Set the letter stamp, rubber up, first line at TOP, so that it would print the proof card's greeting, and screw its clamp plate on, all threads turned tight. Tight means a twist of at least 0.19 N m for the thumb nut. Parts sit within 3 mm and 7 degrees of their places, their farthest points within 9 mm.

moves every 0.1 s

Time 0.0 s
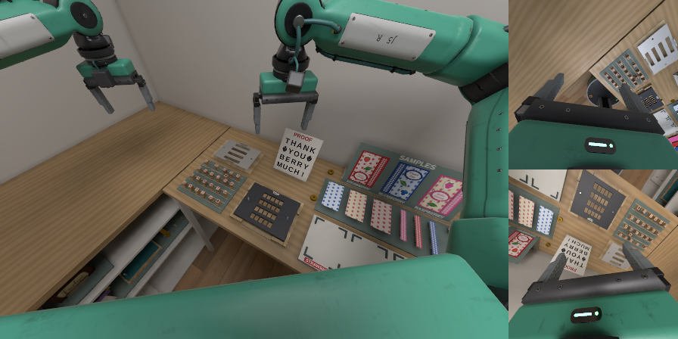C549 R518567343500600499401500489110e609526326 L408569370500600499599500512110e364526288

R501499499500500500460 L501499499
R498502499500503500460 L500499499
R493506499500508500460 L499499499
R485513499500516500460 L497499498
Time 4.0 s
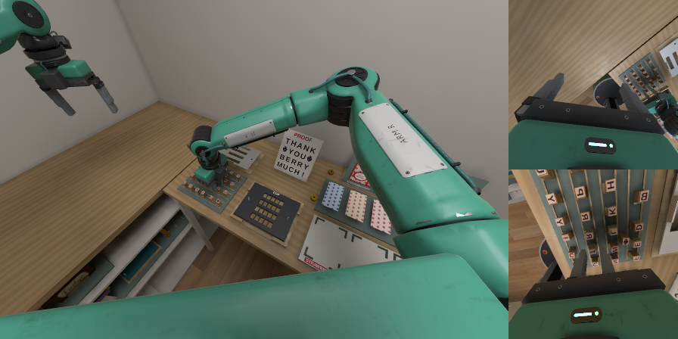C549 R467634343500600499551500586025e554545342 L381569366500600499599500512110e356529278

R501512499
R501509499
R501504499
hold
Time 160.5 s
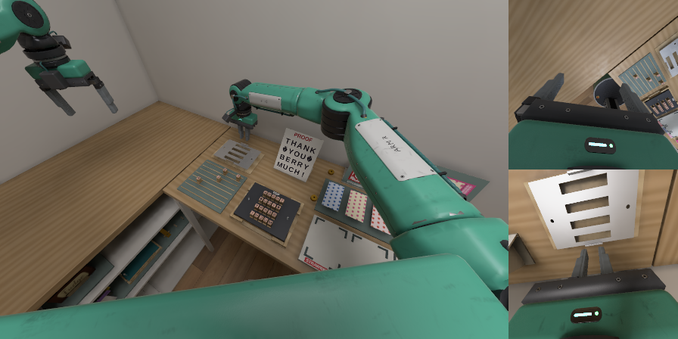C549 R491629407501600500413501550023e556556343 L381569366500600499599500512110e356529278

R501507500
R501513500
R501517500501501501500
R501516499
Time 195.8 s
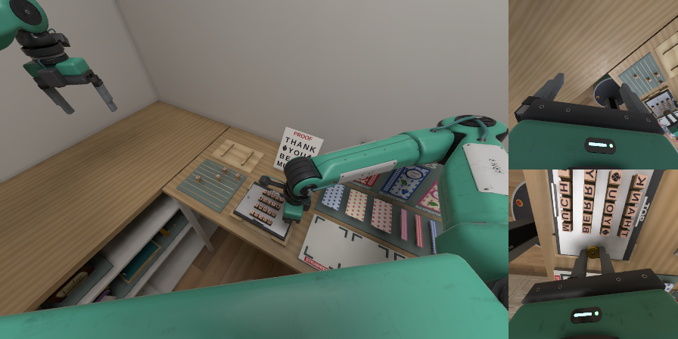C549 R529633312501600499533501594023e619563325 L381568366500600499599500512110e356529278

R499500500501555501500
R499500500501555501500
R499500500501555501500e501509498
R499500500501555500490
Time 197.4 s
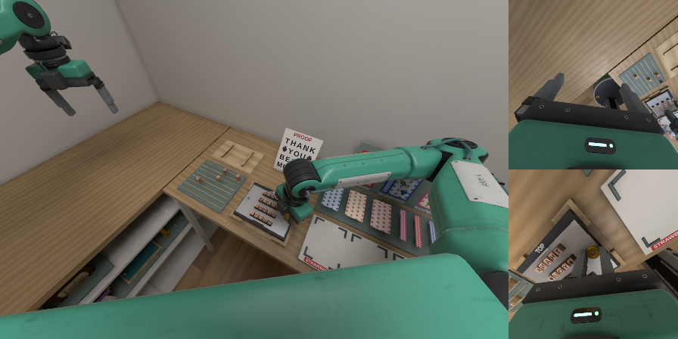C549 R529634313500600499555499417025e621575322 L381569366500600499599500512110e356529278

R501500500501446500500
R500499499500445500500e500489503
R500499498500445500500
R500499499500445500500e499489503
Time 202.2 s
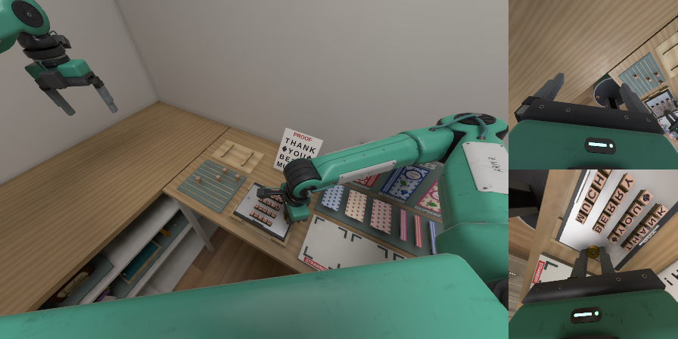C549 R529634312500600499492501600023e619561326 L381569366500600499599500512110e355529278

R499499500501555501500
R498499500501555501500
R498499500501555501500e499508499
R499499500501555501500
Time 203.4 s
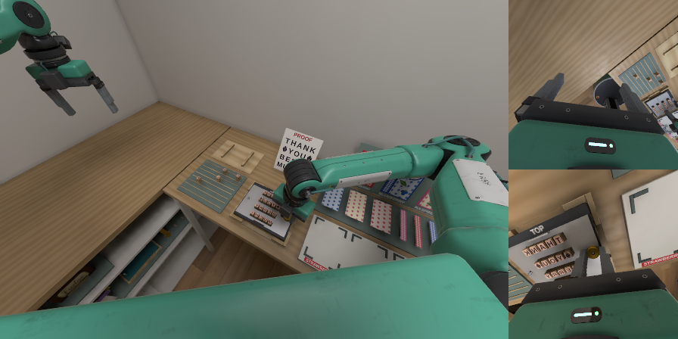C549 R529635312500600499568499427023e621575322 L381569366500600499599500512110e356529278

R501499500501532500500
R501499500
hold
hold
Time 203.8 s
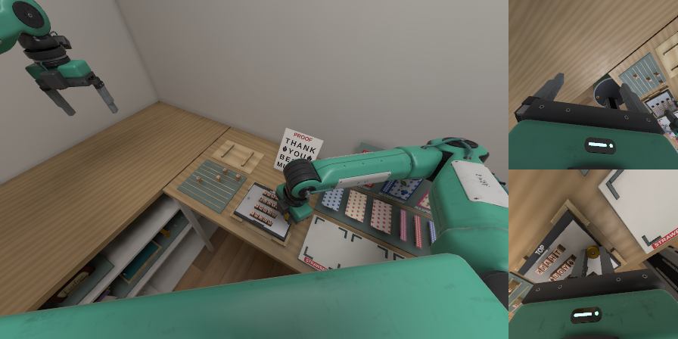C549 R529635312500600499545499411023e621575322 L381569366500600499599500512110e356529278

R501499500501478500510
R501499500501455500508
R501499500501447500500e500491502
R501500499500446500500
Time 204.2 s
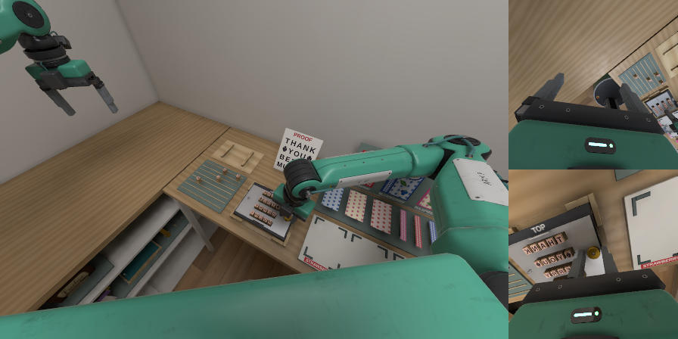C549 R529634313500600500584500445031e621573323 L381569366500600499599500512110e356529278

R501500499500446500500e499490502
R500499499500447500500
R500499499500447499500e497487505
R501499499500447499500
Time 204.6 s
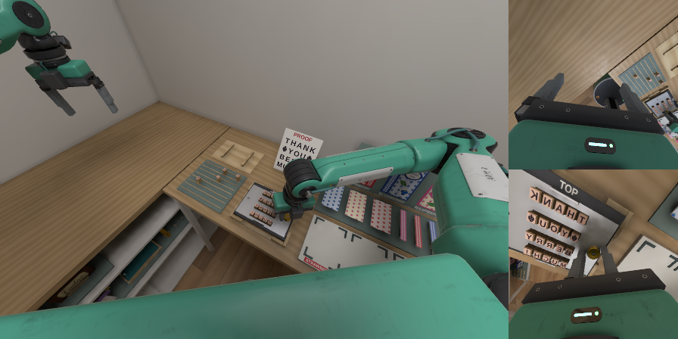C549 R529635313500600500598500522031e620568324 L381569366500600499599500512110e356529278

R500499499500447500500
R501499499500447500500
R501499499500447500500e499490502
R501500499500447500500
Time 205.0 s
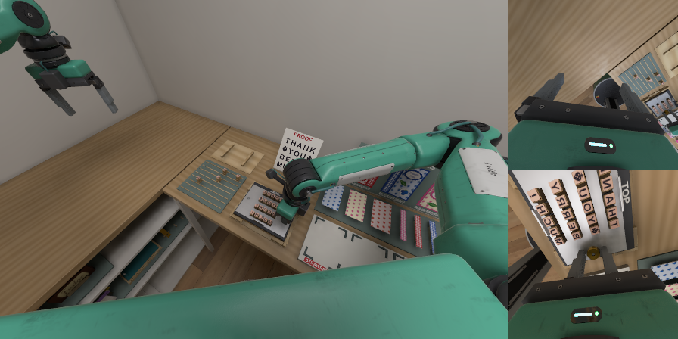C549 R529634313500600500552500585031e620565325 L381569366500600499599500512110e356529278

R500500499500447500500
R500499499500447500500e499490502
R501499500500446500500
R501499499500446500500
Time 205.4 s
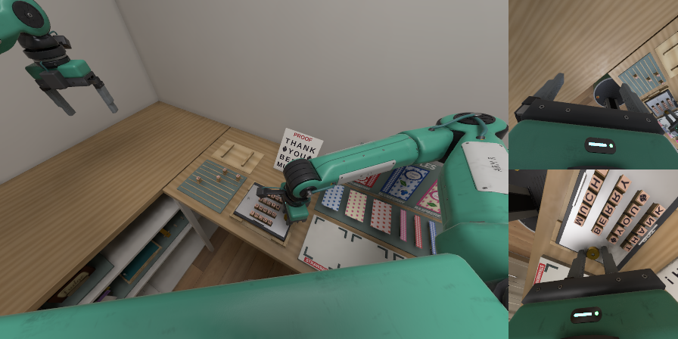C549 R529635313500600500475500597031e619561326 L381569366500600499599500512110e356529278

R501499499500447500500e496489502
R501499499500447499500
R500499499500447499500
R500499499500447500500e496490502
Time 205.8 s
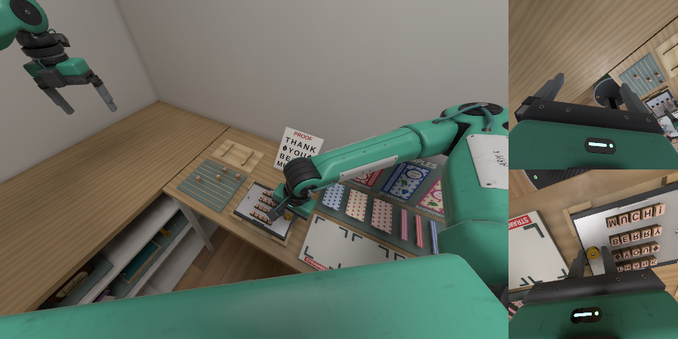C549 R529633313500600500413500549031e618556327 L381568366500600499599500512110e356529278

R501500499500447500500
R501500499500447500500
R501500499500447500500
R501499500500447499500e496490502
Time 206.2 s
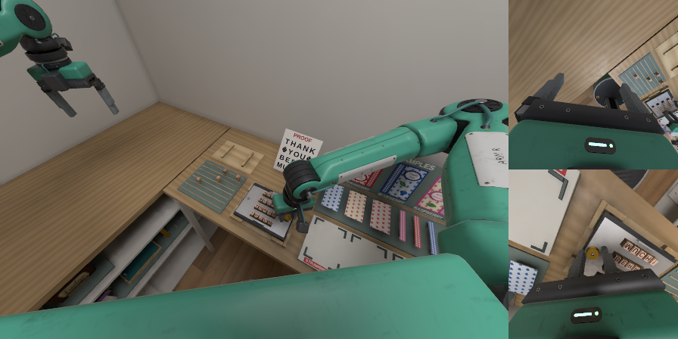C549 R529635313500600500404500472031e617554327 L381570366500600499599500512110e356530278

R501499499500447499500
R500499499500450500500
R500499499500469500500
R501500499500489500500
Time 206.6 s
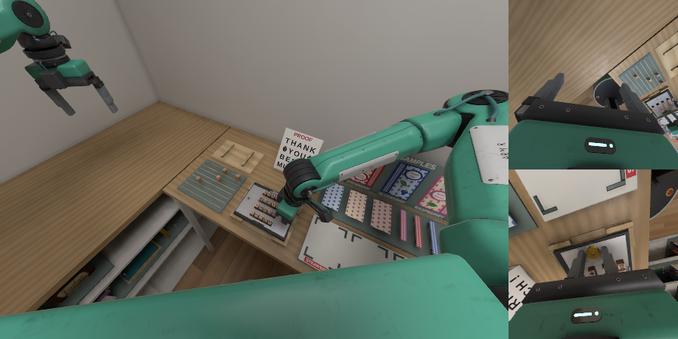C549 R529634313500600500442500419031e616550328 L381569366500600499599500512110e356529278

hold
hold
R500499499500522500468e498499501
R500499499500544500500
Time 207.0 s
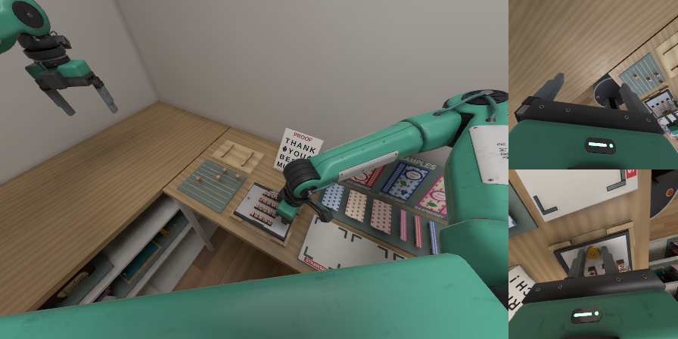C549 R529635313500600500440500420031e616550328 L381569366500600499599500512110e356529278

R500499499500551500500
R500499499501552501500
R500499499501552501500e503510498
R500499499500552501500
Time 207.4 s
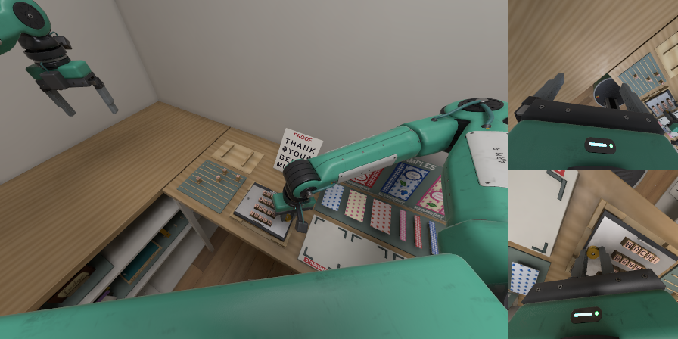C549 R529635313500600500400500494023e617554327 L381569366500600499599500512110e355529278

R500499499500552501500e503509498
R500499499500552501500
R500499499500552501500
R499499499500552501500e503509498
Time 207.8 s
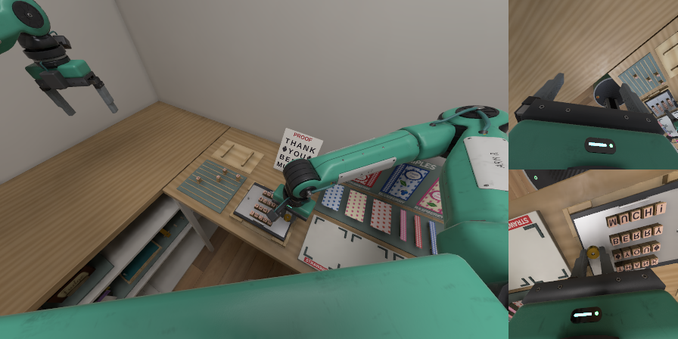C549 R529635313501600500425501566023e618558326 L381569366500600499599500512110e356529278

R499499499501552501500
R499499499501552501500e502506499
R499499499501552501500
R499499500501552501500
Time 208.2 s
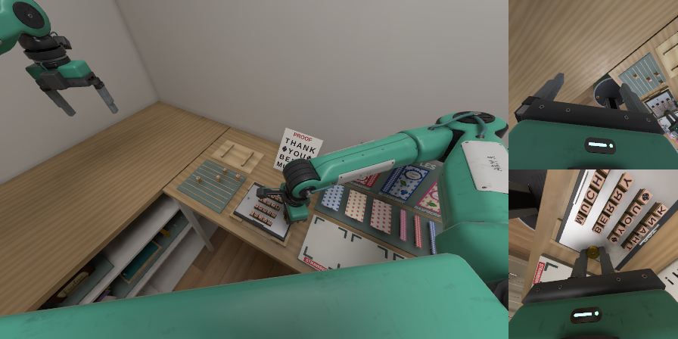C549 R529635312501600499483501599023e619561326 L381569366500600499599500512110e355530278

R499499500501552501500
R499499500501552501500e502508498
R499499500501552501500
R499499500501552501500
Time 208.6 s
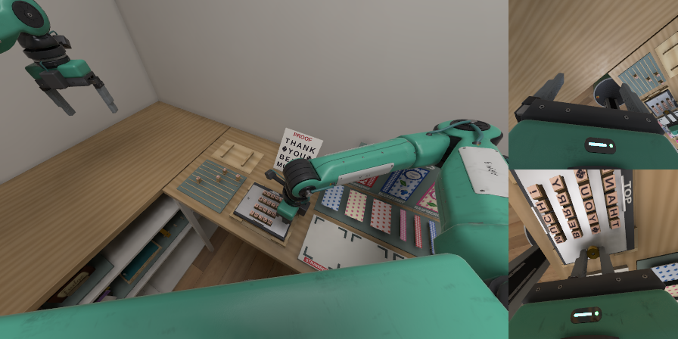C549 R529635312501600499565500576023e620566325 L381569366500600499599500512110e356529278

R499499500501552501500e502510497
R500499500501549501500
R500499500501531500500
R501499499500512500500
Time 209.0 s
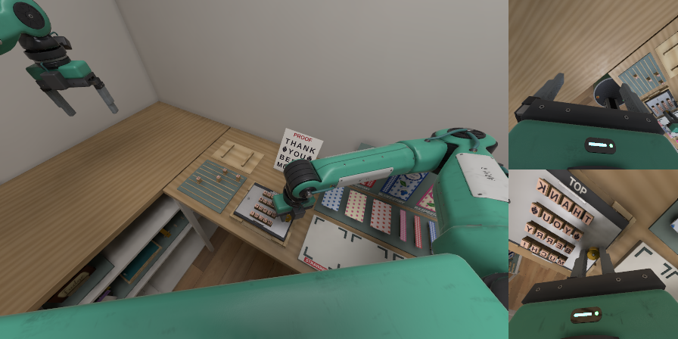C549 R529635313500600500597500525024e620570324 L381569366500600499599500512110e356530278

R500499499500503500500
hold
hold
R500499499500501500514
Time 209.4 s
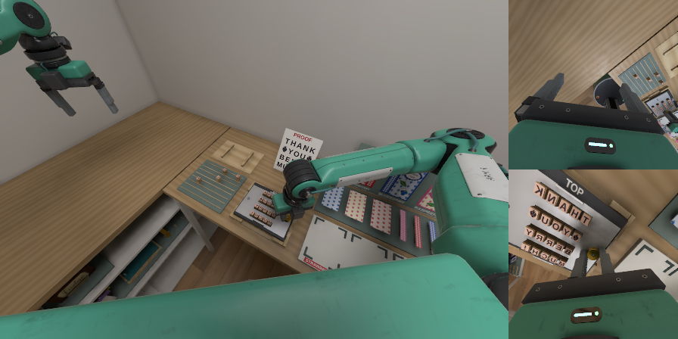C549 R529635313500600500598500520024e620570324 L381569366500600499599500512110e356529278

hold
hold
hold
R501500499
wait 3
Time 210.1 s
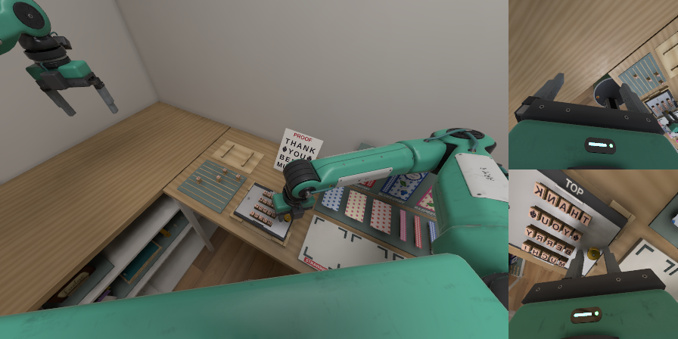C549 R529635313500600500598500519038e620570324 L381569366500600499599500512110e356529278

R501499499500482500500e500495501
R501499499500465500500
R500499499500459500500
R500500499500458500500e497490503
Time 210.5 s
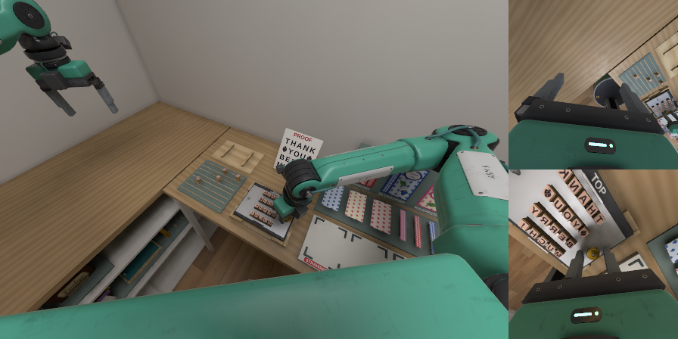C549 R529635313500600499582500557038e620568324 L381569366500600499599500512110e356529278

R501500499500458500500
R501499499500459500500
R501499499501459500500
R501498500501461500500
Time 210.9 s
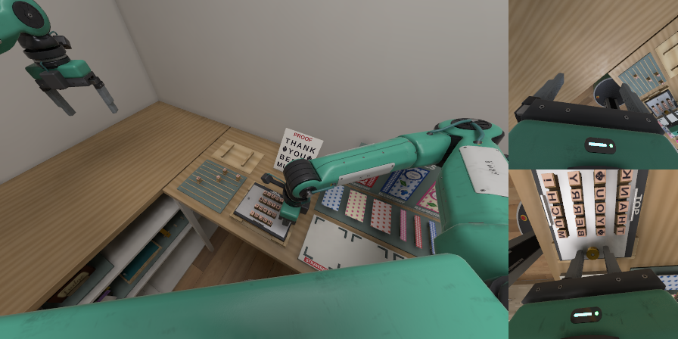C549 R529635312500600500533500594038e620564325 L381569366500600499599500512110e356529278

R501493500500474499500
R503486500500487498500e499486502
R513480505503486494500e502479500 Le502501504
R525477512505478490500e507476495 Le501501503
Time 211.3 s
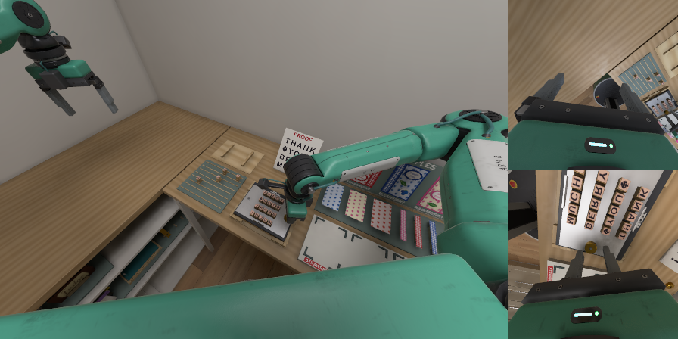C549 R531629314504600502502498600038e620558325 L381569366500600499599500512110e356529278

R536483519506471488500e516478488
R544491524507468486500
R548497526507467485500
R548498527507466485500
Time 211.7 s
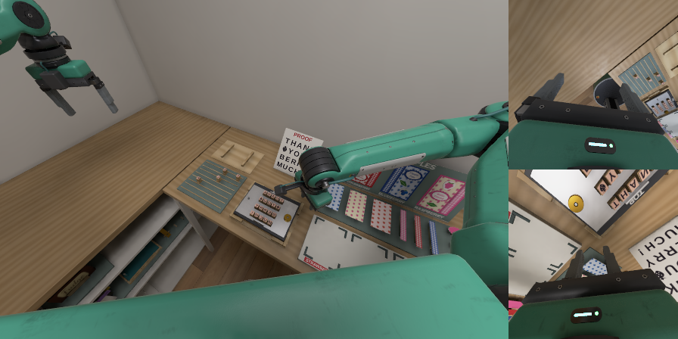C549 R549625324519597517456493589038e629551318 L381569366500600499599500512110e356530278

R546499530508466485500
R542500533508468486500e529493469
R538502537506473488500
R534503540504480491500
